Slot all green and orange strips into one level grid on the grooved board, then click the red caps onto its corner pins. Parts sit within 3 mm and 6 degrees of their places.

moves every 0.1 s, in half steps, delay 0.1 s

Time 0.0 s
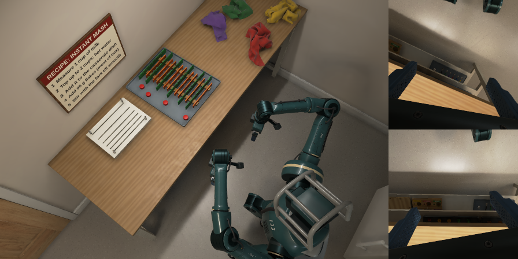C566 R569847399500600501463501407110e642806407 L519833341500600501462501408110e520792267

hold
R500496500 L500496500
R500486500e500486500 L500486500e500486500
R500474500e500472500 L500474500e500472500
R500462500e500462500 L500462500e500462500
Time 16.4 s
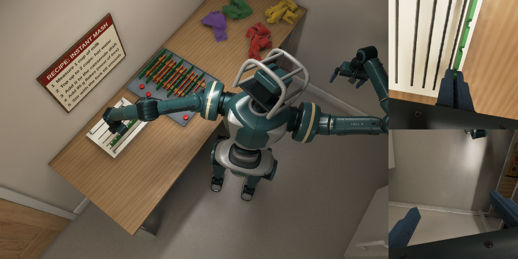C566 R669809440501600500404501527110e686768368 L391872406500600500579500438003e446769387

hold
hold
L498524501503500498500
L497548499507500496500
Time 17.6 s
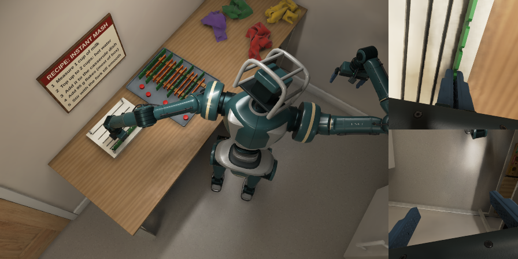C566 R669809440501600500404501527110e686768368 L390886405502600504579501439003e441780386

L497506499499500503500
L498508501498500504500
L499508503496500505500
L499508503
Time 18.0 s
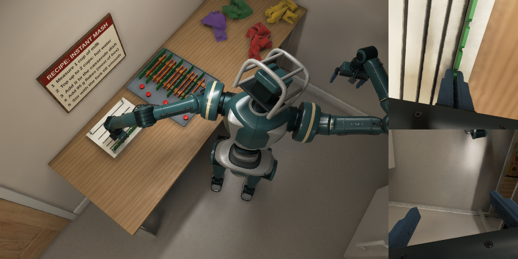C566 R669809440501600500404501527110e686768368 L389887405501600503579501438003e441781387

L499504503498500501500
hold
hold
L498500501501500502511
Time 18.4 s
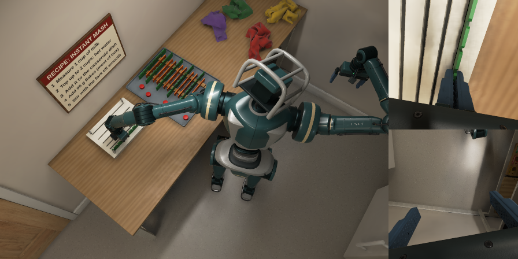C566 R669809440501600500404501527110e686768368 L389888405500600501579500438003e440781388

hold
hold
hold
hold
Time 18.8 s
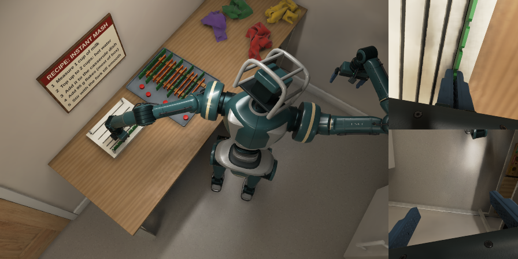C566 R669809440501600500404501527110e686768368 L389888405500600501579501438003e440781388

hold
L502496499
L503474501
L506452506500500500503
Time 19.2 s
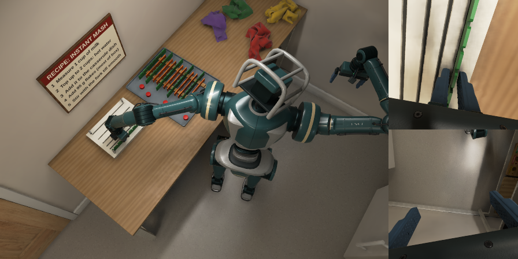C566 R669809440501600500404501527110e686768368 L389888405499600501579501438014e441780388

L527444521
L552450543
L569470558
L576490566
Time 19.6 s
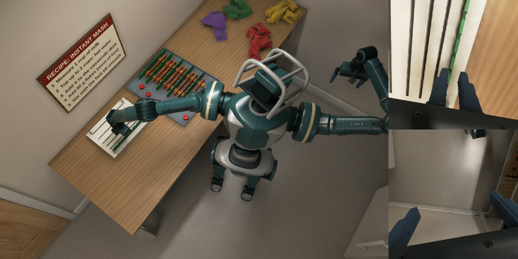C566 R669809440501600500404501527110e686768368 L395877410499600501579501438017e445769389

L580500568499498498500
L583500569
L583500569
L580500568
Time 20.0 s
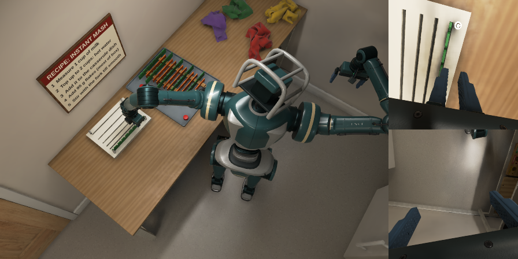C566 R669809440501600500404501527110e686768368 L412876424499600500579501439017e447759399

L580502568
L580502568502498499500
L580500568
L580500568
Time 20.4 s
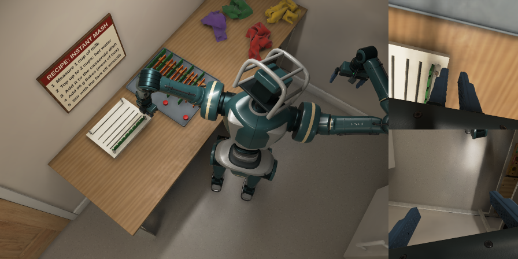C566 R669809440501600500404501527110e686768368 L430876439500600500579501439017e449753415

L581502570
L581502570
L580500568
L580498568502498499500
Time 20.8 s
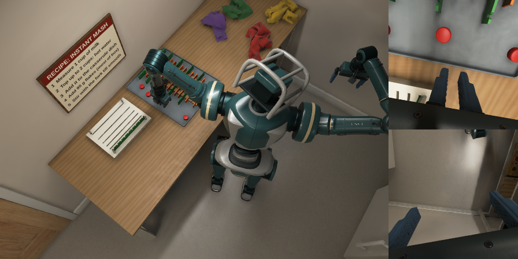C566 R669809440501600500404501527110e686768368 L447876454500600500580500439017e456749435

L581500570
L579500571
L578502569
L573506565
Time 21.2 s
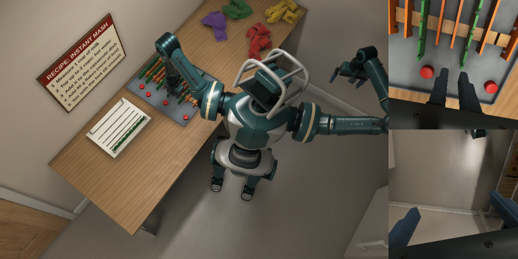C566 R669809440501600500404501527110e686768368 L465876469500600500580500440017e468748454

L557516550e528516546
L538522535502498499500e508522532
L517516520e502516518
L504504507e500504504
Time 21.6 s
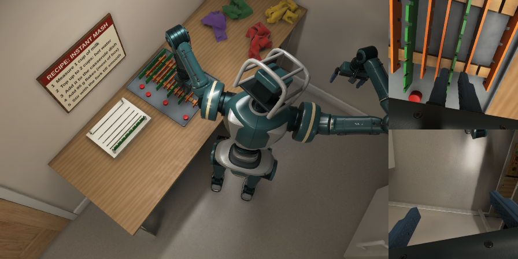C566 R669809441501600500404501527110e686768368 L478879479500600500580500440017e475751465

Le498500497
hold
L498504501
L497522502498502501500
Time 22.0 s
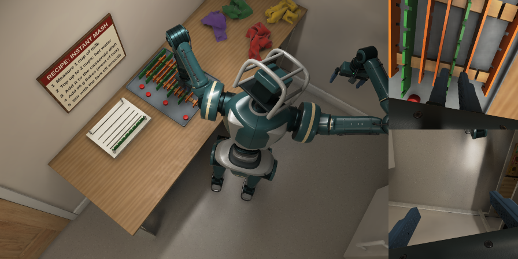C566 R669809440501600500404501527110e686768368 L479880480501600501581500441017e476752465

L498538504e512532542
L499540503e513534539
L498532501e509530530
L500524500e506522522
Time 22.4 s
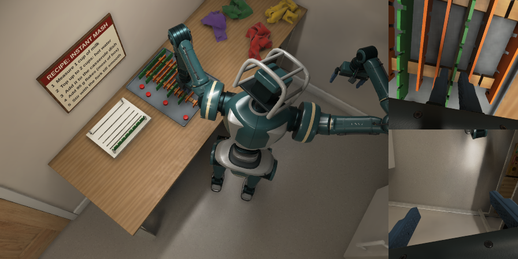C566 R669809441501600500404501527110e686768368 L478886480500600500580500440017e477757472

L500514500e503512512
L500504500e502504503
Le502500499
L500498500501500502483e502498499
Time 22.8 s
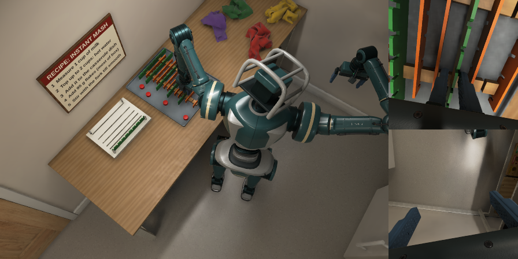C566 R669809441501600500404501527110e686768368 L478890480500600500580500440017e478760475

hold
hold
hold
hold
